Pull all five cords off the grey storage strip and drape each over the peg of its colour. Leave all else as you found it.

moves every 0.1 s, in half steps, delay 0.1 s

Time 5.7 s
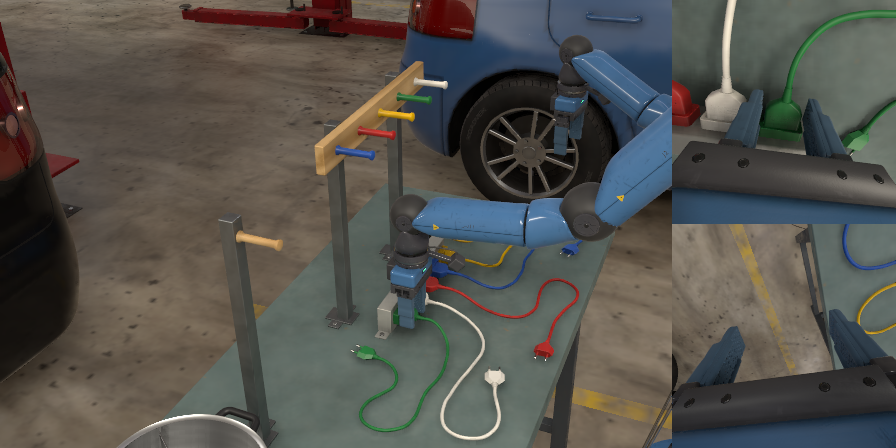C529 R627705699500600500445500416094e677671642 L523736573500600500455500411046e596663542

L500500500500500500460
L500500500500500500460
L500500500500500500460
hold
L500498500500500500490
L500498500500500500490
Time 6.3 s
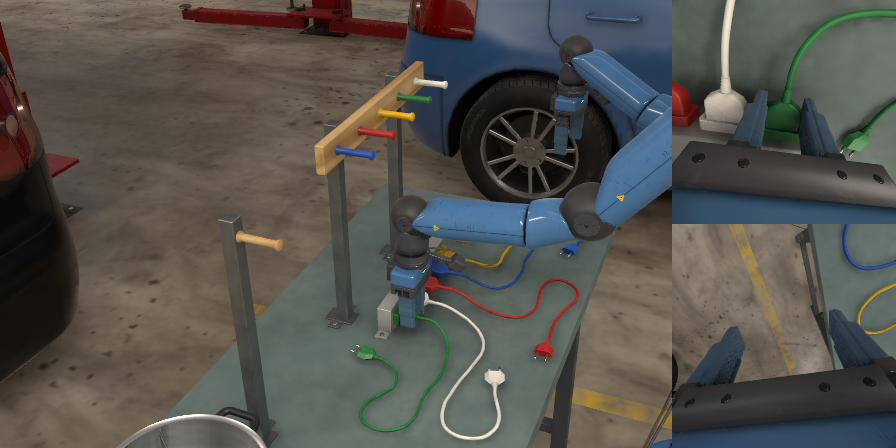C529 R627705699500600500445500416094e677671642 L523736573500600500455500411037e595663542

L502498498500500500490
L515498494
L528500487
L532506484
L530514484
L522522489
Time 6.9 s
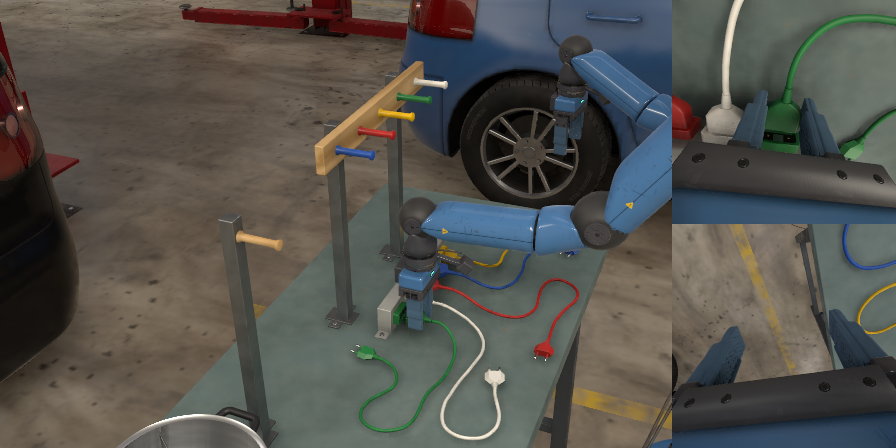C529 R627705699500600500445500416094e677671642 L529737570500600500455500411037e602668539

R500500500 L511526493500500500510
L504518499500500500509
hold
hold
hold
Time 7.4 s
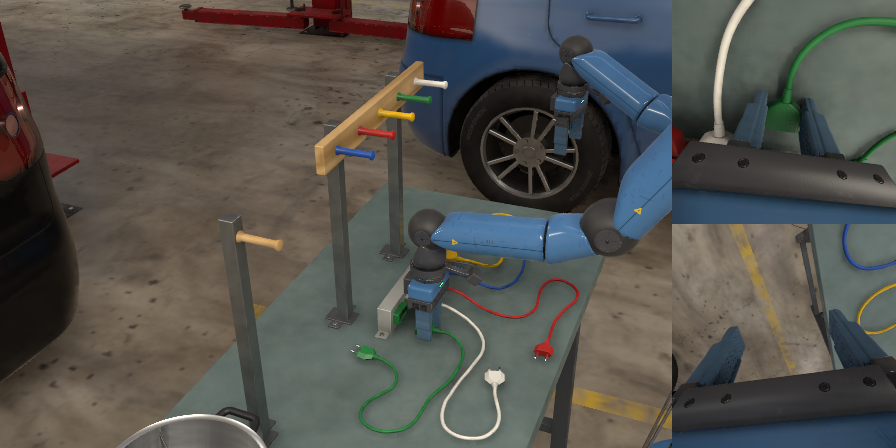C529 R627705699500600500445500416094e677671642 L531742569500600500455500411046e604668538

hold
L500494500
L500476500
L500454502
L500440518
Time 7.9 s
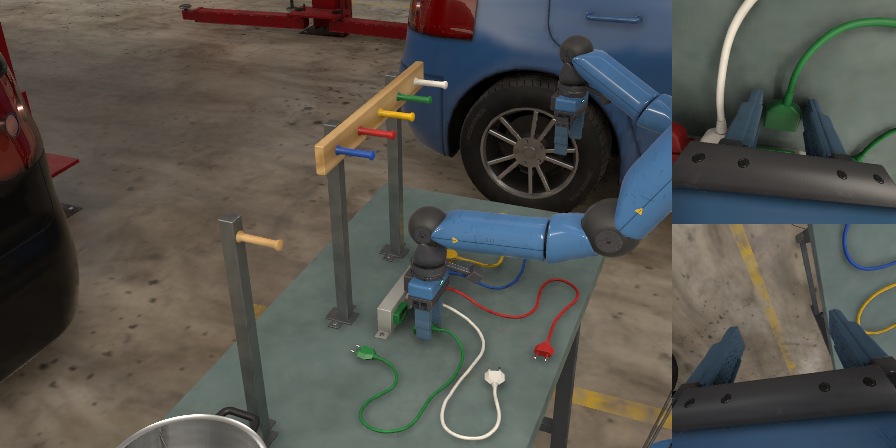C529 R627705699500600500445500416094e678671642 L531738569500600500455500411046e604669538

L497442538
L495464560
L493490572
L495512558
L498526536
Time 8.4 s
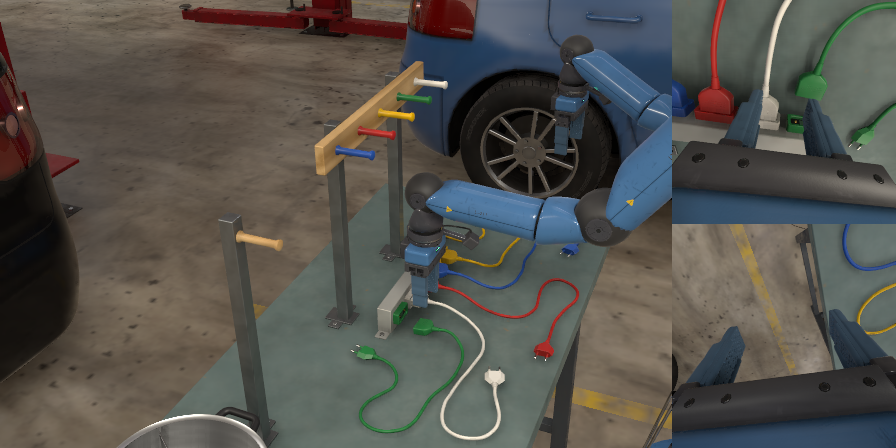C529 R627705699500600500445500416094e678671642 L530729583500600500455500411046e600664546

L500534514
L500534502
L500522498
hold
hold
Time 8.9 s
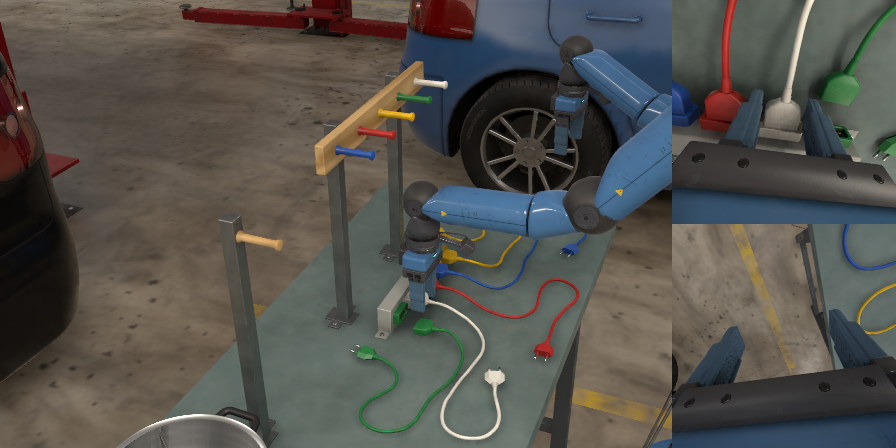C529 R627705699500600500445500416094e678671642 L530736586500600500455500411046e598663547

L500500500500500500460
L500500500500500500460
L500498500500500500460
hold
L502498500500500500461
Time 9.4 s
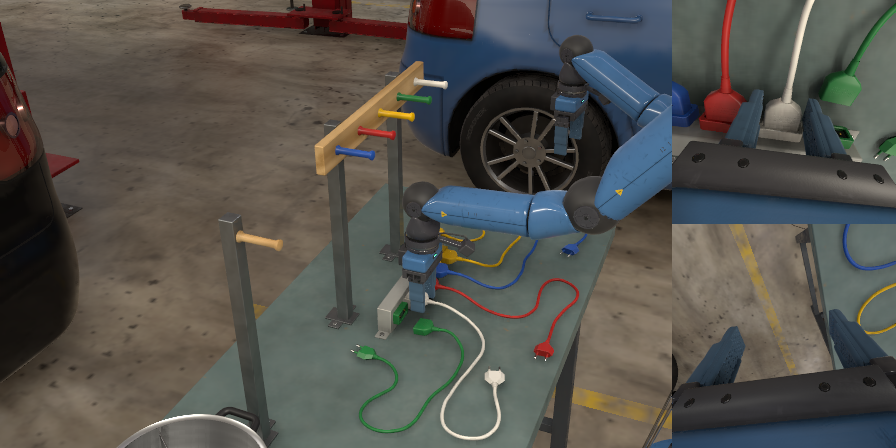C529 R627705699500600500445500416094e678671642 L530736586500600500455500411038e598663547

hold
L504498499
L515498492
L528500485
L532506484
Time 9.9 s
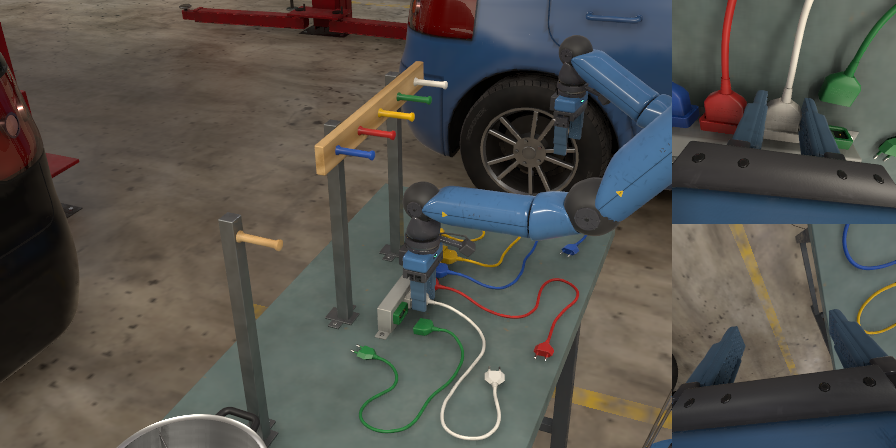C529 R627705699500600500445500416094e677671642 L531736585500600500455500411037e601665546

L530514486
L521522491
L511526495500500500510
L504518499500500500509
hold
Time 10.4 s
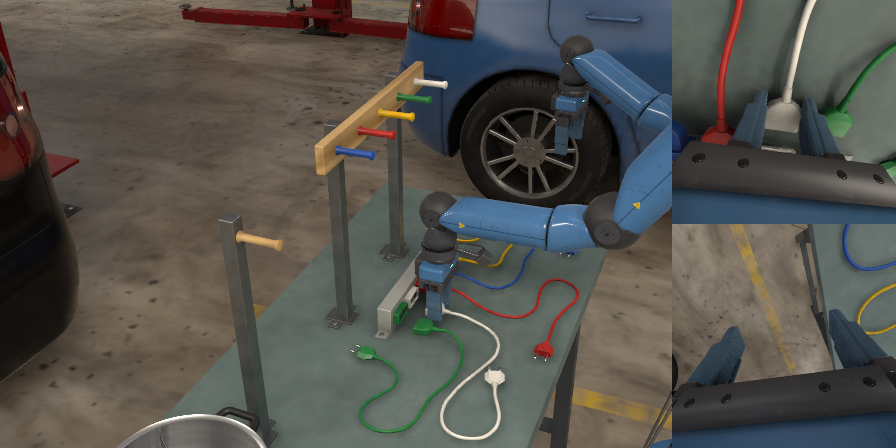C529 R627705699500600500445500416094e678671642 L537741582500600500455500411037e606668543

hold
hold
hold
L500494498
L500476500
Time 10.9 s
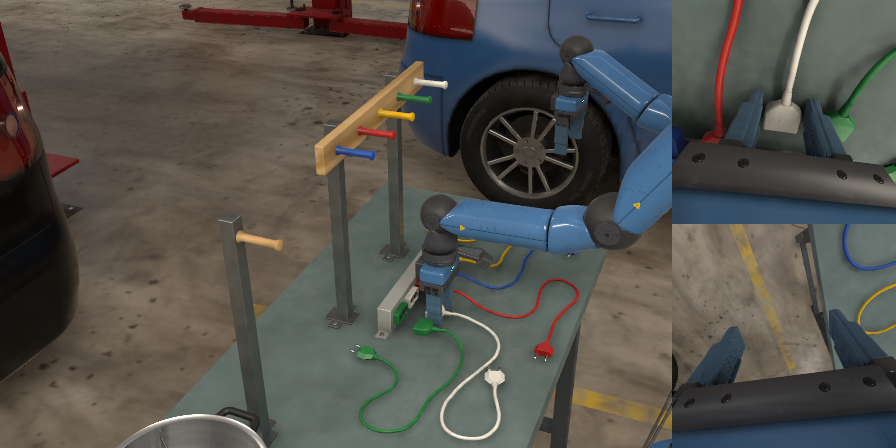C529 R627705699500600500445500416094e678671642 L538741582500600500455500411046e606669543

L500454504
L500440520
L497442538
L495464558
L493490570
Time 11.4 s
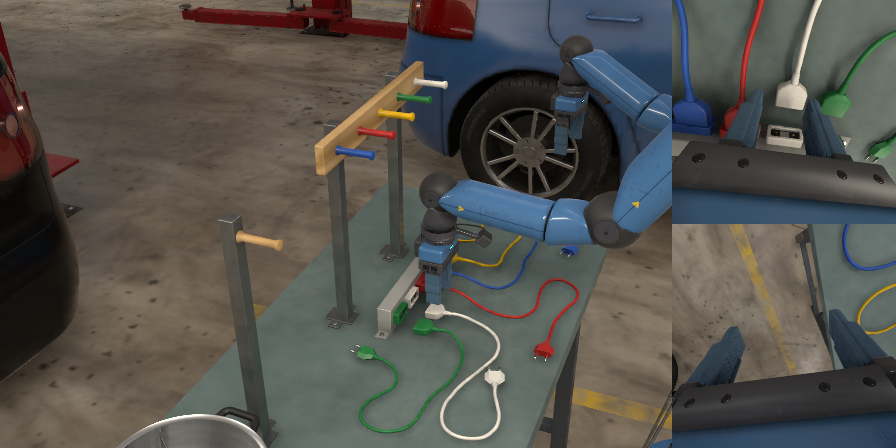C529 R627705699500600500445500416094e678671642 L537729588500600500455500411046e604666547

L495512558
L496526536
L498534514
L500534502
L500520500
